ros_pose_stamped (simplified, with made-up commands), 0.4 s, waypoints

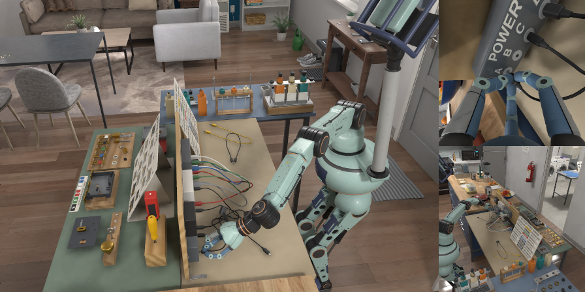R 666 499 941, 79 -4 -61, -61 2 -79, 6, tips 0 -6 145, 11 6 146, -12 6 146. Base. Camera 701 1352 1965, -8 -82 -57, -99 11 -2
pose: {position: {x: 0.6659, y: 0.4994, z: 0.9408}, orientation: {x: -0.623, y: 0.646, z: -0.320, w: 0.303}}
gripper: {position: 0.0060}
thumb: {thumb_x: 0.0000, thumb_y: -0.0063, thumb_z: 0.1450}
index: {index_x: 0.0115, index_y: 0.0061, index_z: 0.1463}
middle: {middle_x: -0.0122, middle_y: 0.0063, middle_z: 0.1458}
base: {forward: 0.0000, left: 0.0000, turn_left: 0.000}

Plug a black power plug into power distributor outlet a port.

pose: {position: {x: 0.6688, y: 0.4996, z: 0.9397}, orientation: {x: -0.624, y: 0.646, z: -0.320, w: 0.302}}
gripper: {position: 0.0000}
thumb: {thumb_x: 0.0000, thumb_y: -0.0056, thumb_z: 0.1438}
index: {index_x: -0.0026, index_y: 0.0030, index_z: 0.1392}
middle: {middle_x: 0.0016, middle_y: 0.0034, middle_z: 0.1389}
base: {forward: -0.0001, left: -0.0002, turn_left: 0.000}
